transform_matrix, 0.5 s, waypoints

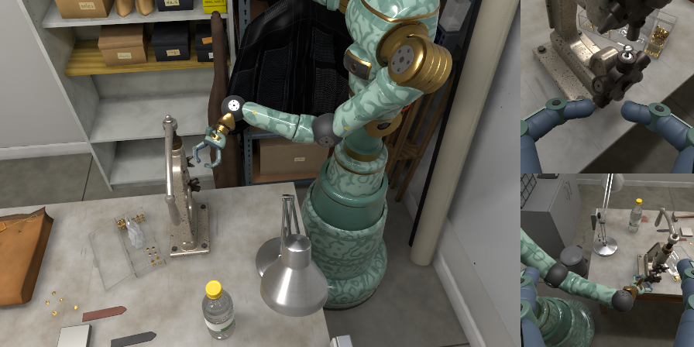R 358 -90 562, 0 87 -50, 100 2 5, 83, tips 0 -50 96, 0 49 97. L 508 95 116, 62 61 -50, 71 -71 0, 15, tips 0 13 84, 0 -13 85. Camera 489 750 832, -13 -64 -76, -98 20 1
right matrix: -0.051 0.999 0.003 0.358 0.498 0.023 0.867 -0.090 0.865 0.045 -0.499 0.562; gripper: 0.083; thumb: 0.000 -0.050 0.096; index: 0.000 0.049 0.097
left matrix: 0.348 0.706 0.617 0.508 0.353 -0.708 0.612 0.095 0.869 0.005 -0.495 0.116; gripper: 0.015; thumb: 0.000 0.013 0.084; index: 0.000 -0.013 0.085

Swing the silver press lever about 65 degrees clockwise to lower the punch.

right matrix: -0.051 0.999 0.003 0.358 0.500 0.023 0.866 -0.090 0.864 0.045 -0.501 0.562
left matrix: 0.347 0.707 0.616 0.483 0.352 -0.707 0.613 0.099 0.869 0.004 -0.495 0.118; index: 0.000 -0.012 0.085
